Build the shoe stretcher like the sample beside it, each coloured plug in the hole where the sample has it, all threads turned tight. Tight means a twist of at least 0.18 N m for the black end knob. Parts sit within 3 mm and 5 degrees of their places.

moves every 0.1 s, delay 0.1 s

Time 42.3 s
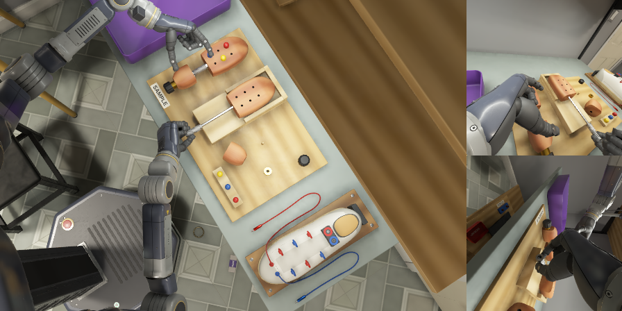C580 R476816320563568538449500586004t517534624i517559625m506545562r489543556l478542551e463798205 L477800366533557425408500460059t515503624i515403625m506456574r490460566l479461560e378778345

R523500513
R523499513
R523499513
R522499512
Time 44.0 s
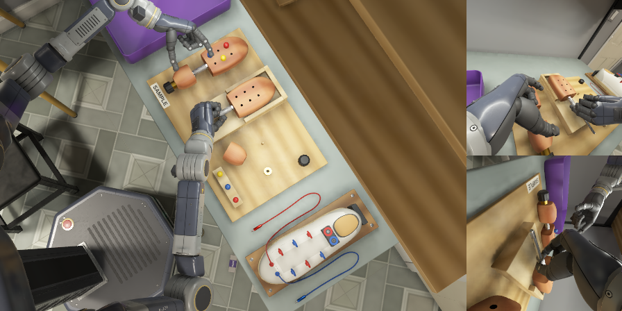C580 R496816333563568538449499586007t516531625i516565627m507541577r490542557l478542551e478788215 L478800366533557425408500460059t515503624i515403625m506456574r490460566l479461560e378778345

Ri506521497m498555524r500499504l501498506
Rt500484496i504515496m503526503r500500502l501498505
Rm502512500r500500502
Ri501505499m502506500r500500502l500500502
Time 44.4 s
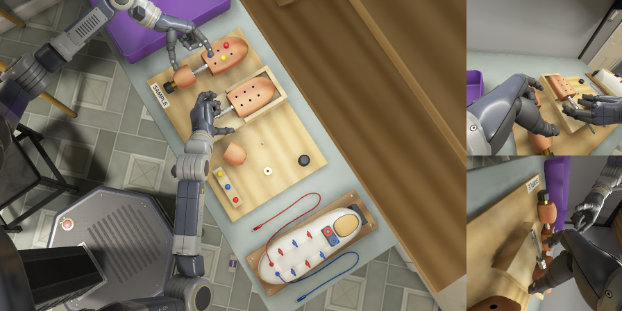C580 R496816333563568538449499586095t515491624i522601626m504600625r490541562l479539558e478788215 L478800366533557425408500460059t515503624i515403625m506456574r490460566l479461560e378778345

Rt500507501i500494501m501497500r500499504
R498495498500501500500t500510503i500494502m501494500r500499502e504497500
R497489496500501501500t500506501i500495501m500498500r500499502e504496500
R497482494500503507500t500504500m500499500
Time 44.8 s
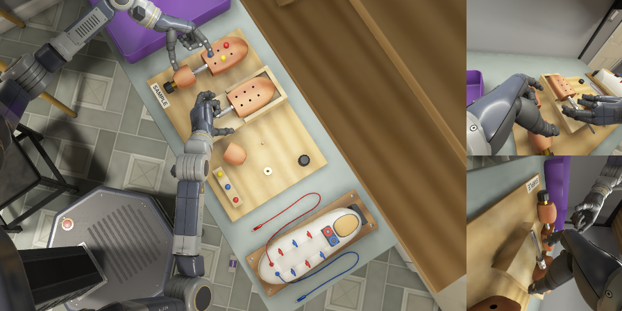C580 R496815333563568537449499586092t515494624i523600626m506600625r490541566l478539560e478787215 L478800366533557425408500460059t515503624i515403625m506456574r490460566l479461560e378779345

R498477492500507514500t500509501i500496501m500496501r500500499l501500499
R503477488500511522500t500501500i501500500m500498500r501500500l501500500
R508481485500514528500t500497500m500499500r501500500
R511486482500515531500t500494499i500501499r500500501
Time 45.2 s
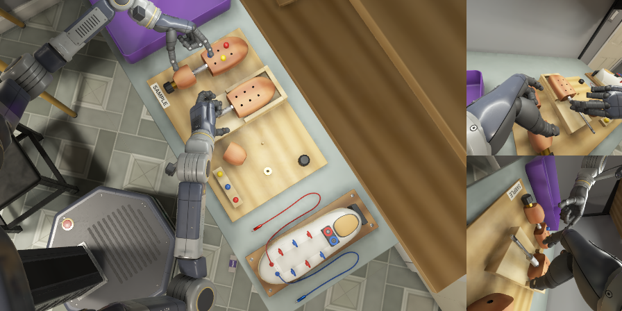C580 R495807329551580531459490591082t515501625i524598626m506598626r490540566l479539559e480786215 L478800366533557425408500460059t515503624i515403625m506456574r490460566l479461560e378778345

R513491480500516533500
R515495479499516534500
R515498478499516534500
R515501477500516533500
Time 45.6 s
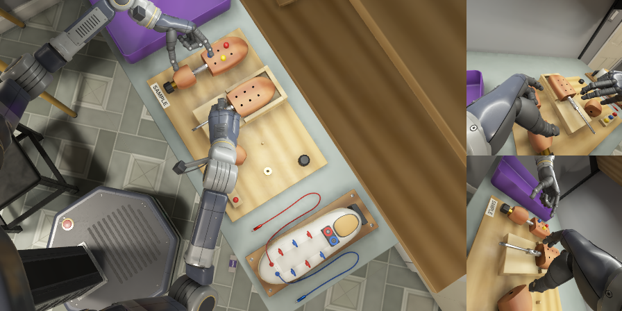C580 R499804321512597523491478597088t515495624i524598625m506598626r490540566l479539560e481786213 L478800366533557425408500460059t515503624i515403625m506456574r490460566l479461560e378778345

R514503477500516533500
R514505477500516533500
R514507478500516532500e498504491
R512510480499515530500
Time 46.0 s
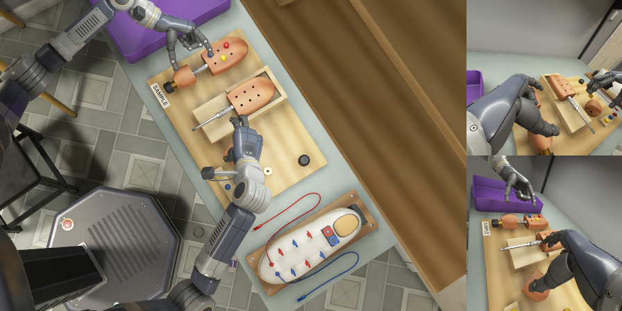C580 R504805311468591525526483595088t515495624i524598625m506598626r490540566l479539560e479788209 L478800366533557425408500460059t515503624i515403625m506456574r490460566l479461560e378778345

R509510484499513526500
R506508489500509518500
R503505494500505510500
R500502497500502505500
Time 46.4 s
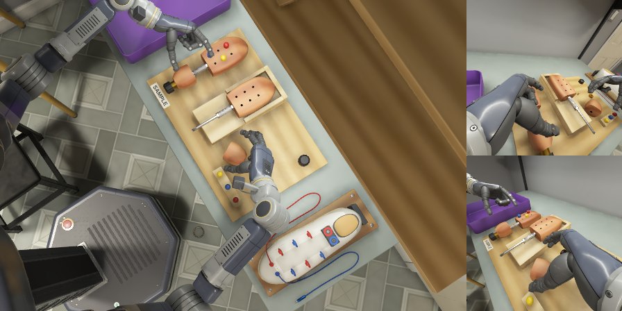C580 R508808305442574534548498588088t515495624i524598625m506598626r490540566l479539560e477790207 L478800366533557425408500460059t515503624i515403625m506456574r490460566l479461560e378779345

hold
hold
R500500499
hold
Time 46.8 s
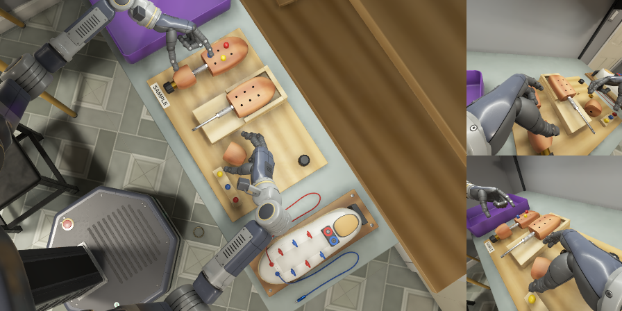C580 R508809304439571535550500587088t515495624i524598625m506598626r490540566l479539560e476790206 L478800366533557425408500460059t515503624i515403625m506456574r490460566l479461560e378779345

hold
hold
hold
hold
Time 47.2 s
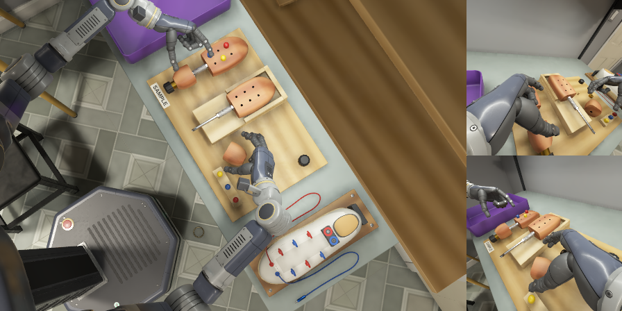C580 R508809304439571535550500587088t515495624i524598625m506598626r490540566l479539560e476790207 L478800366533557425408500460059t515503624i515403625m506456574r490460566l479461560e378779345

hold
hold
hold
hold
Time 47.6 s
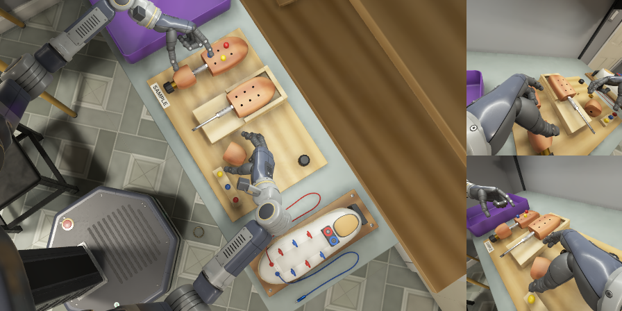C580 R508809304439571535550500587088t515495624i524598625m506598626r490540566l479539560e477790207 L478800366533557425408500460059t515503624i515403625m506456574r490460566l479461560e378779345

hold
hold
hold
hold
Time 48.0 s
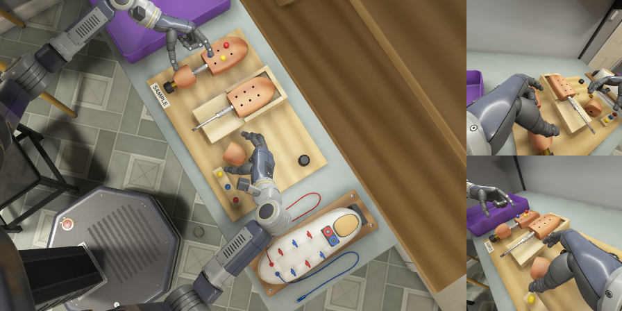C580 R508809304439571535550500587088t515495624i524598625m506598626r490540566l479539560e477790207 L478800366533557425408500460059t515503624i515403625m506456574r490460566l479461560e378779345

hold
R499502499t500505500i500495500m500496500
R499505499
R498510500i500495500m500495500
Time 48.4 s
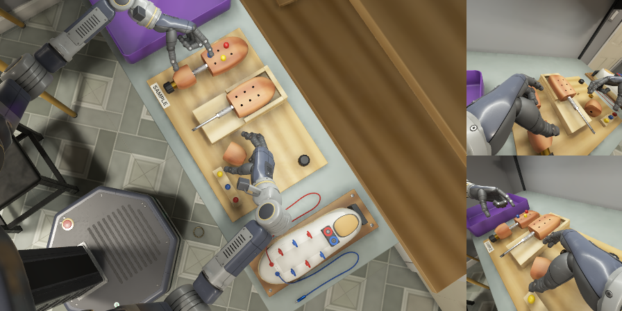C580 R508809304439571535550500587086t515496625i524597625m506598626r490540566l479539560e476790207 L478800366533557425408500460059t515503624i515403625m506456574r490460566l479461560e378779345

R498514500t500504500i500495500m500495500
R497515501t500504500i500495500m500495500
R497515501t500504500i500495500m500495500
R497515500t500504500i500495500m500495500
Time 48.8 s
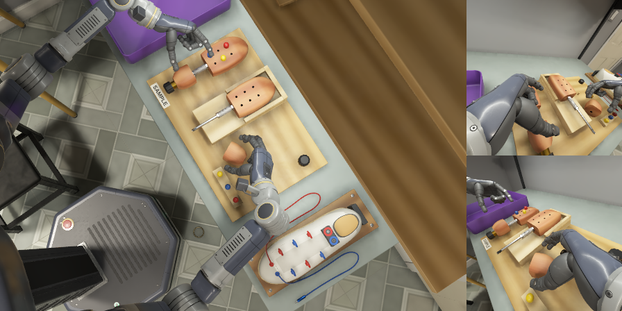C580 R507815305439571535550500587073t515502625i523590625m506591626r490540566l479539560e475791207 L478800366533557425408500460059t515503624i515403625m506456574r490460566l479461560e378779345

R498514500t500504500i500495500m500495500
R498510500t500504500i500495500m500495500
R499506499t500504500i500495500m500495500
R499502499t500504500i500495500m500495500
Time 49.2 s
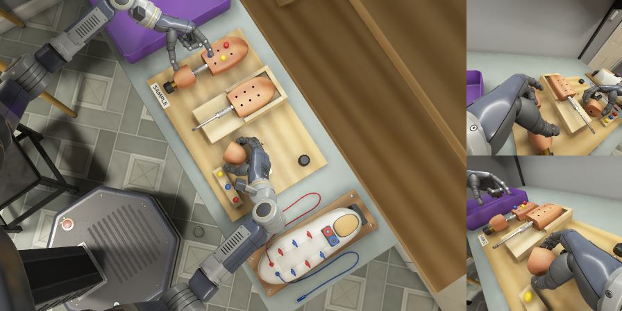C580 R506821305439571535549500587063t515507625i523584625m506585626r490540566l479539560e473792207 L478800366533557425408500460059t515503624i515403625m506456574r490460566l479461560e378779345

Rt500504500i500495500m500495500
Rt500504500i500495500m500495500
Rt500504500i500495500m500495500
Rt500501500i500499500m500499500
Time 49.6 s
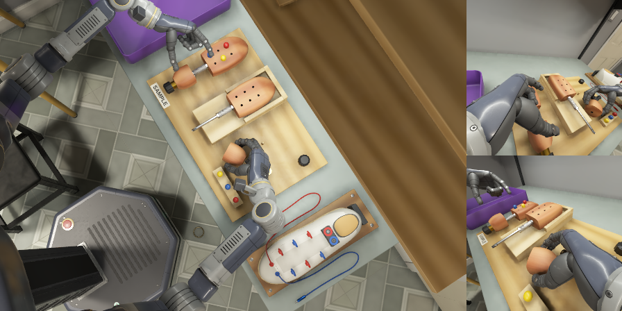C580 R506822305439571535550500587053t515510625i524578626m506579626r490540566l479539560e473793207 L478800366533557425408500460059t515503624i515403625m506456574r490460566l479461560e378779345

Rt501512499i500496499m500495498r500500498l500500499
Rt501524496i499491498m500491497r500500497l500500497
Rt502531494i499486497m500487496
R500498499r500500497l501500497
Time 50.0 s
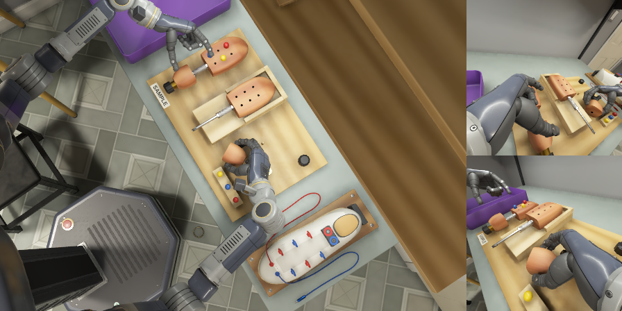C580 R506822305439571535550500587051t515512624i524577625m506578625r490540565l479539558e473793207 L478800366533557425408500460059t515503624i515403625m506456574r490460566l479461560e378779345

R500495499t502530494i499484497m499484496r500500497
R499493499r500500497l501500498
R499492499r500500497l500500498
R500493499
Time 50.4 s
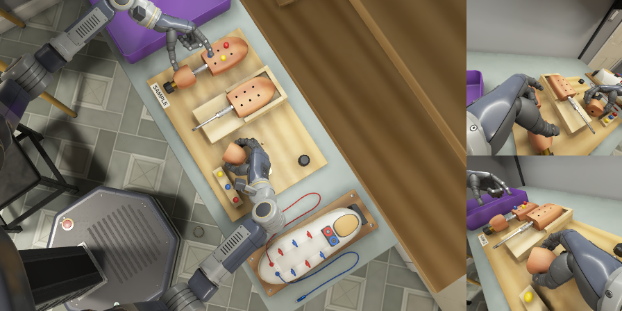C580 R506820305439571535550500587049t515512624i524576625m506577625r490540561l479539555e473792207 L478800366533557425408500460059t515503624i515403625m506456574r490460566l479461560e378779345

R500493499m500486496r500501497l500500498
hold
hold
Rt503531493r499501498l500501499
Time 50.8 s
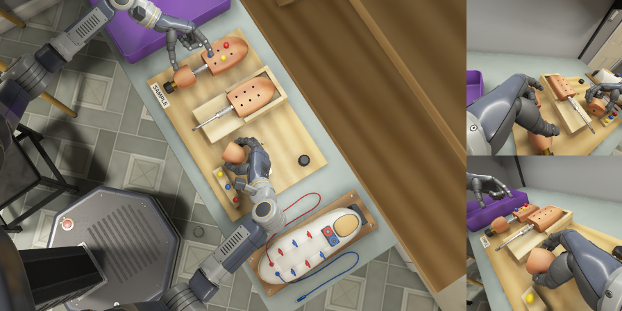C580 R506818305439571535550500587049t515513624i524576625m506577625r490540558l479540553e474792207 L478800366533557425408500460059t515503624i515403625m506456574r490460566l479461560e378779345

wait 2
R499495498500501500500r500502499l500501499
R498491498500504500500
R496488499500509501500
R494485499500512501500
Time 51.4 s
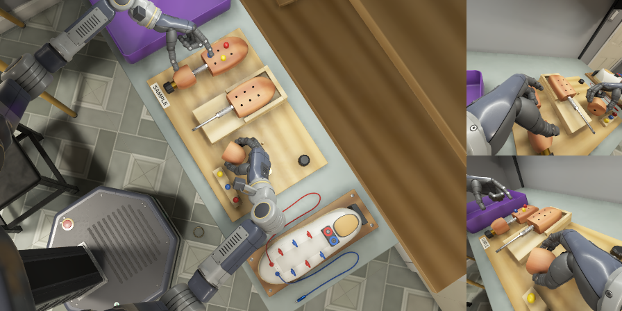C580 R506816305440571536552500585049t515513624i524576625m506577625r490543556l478541551e473793207 L478800366533557425408500460059t515503624i515403625m506456574r490460566l479461560e378779345

R492485498500515500500
R491486498500517501500
R490488499500517501500
R489489500500517501500e480508495
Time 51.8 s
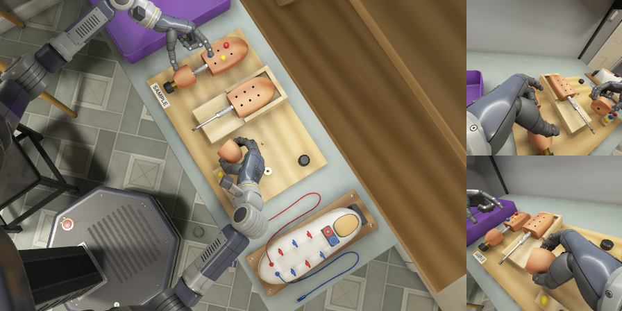C580 R503810306449571549570501572049t515513624i524576625m506577625r490543556l478541551e464798203 L478800366533557425408500460059t515503624i515403625m506456574r490460566l479461560e378779345

R488490500500517501500e480507496
R487492500500516501500e480507498
R487493500500516501500
R487493500500515500500
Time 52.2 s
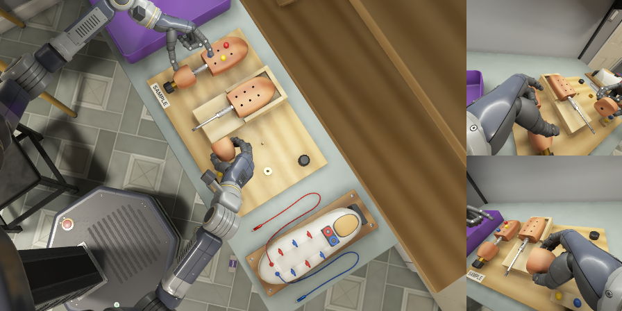C580 R499806306462570560586502552049t515513624i524576625m506577625r490543556l478541551e455801202 L478800366533557425408500460059t515503624i515403625m506456574r490460566l479461560e378778345

R488495500500515500500
R488496500500515501500
R488496500500514501500
R488497501500514501500
